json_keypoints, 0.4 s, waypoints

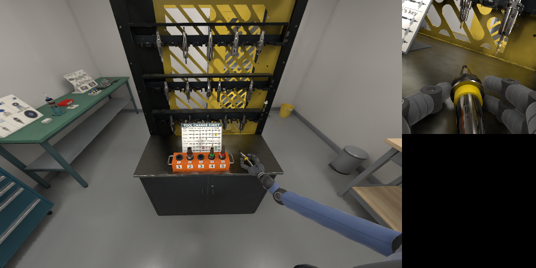R 809 -467 24, 98 14 -17, 17 -97 19, 42, tips 0 -35 177, 15 30 178, -15 29 178. Base. Camera 140 -20 841, 78 -10 -62, -13 -99 -1
{"arm": {"points": [692.2, -483.5, 44.5, 803.9, -436.7, 18.5, 814.6, -496.4, 30.0], "thumb": [0.0, -34.8, 176.6], "index": [15.2, 29.6, 177.7], "middle": [-15.2, 29.4, 177.9]}, "base": [0.0, 0.0, 0.000]}

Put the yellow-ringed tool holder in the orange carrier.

{"arm": {"points": [692.1, -483.5, 44.8, 804.3, -439.0, 19.3, 814.1, -494.0, 29.9], "thumb": [0.0, -33.9, 176.6], "index": [15.2, 23.3, 177.7], "middle": [-15.2, 26.0, 178.1]}}
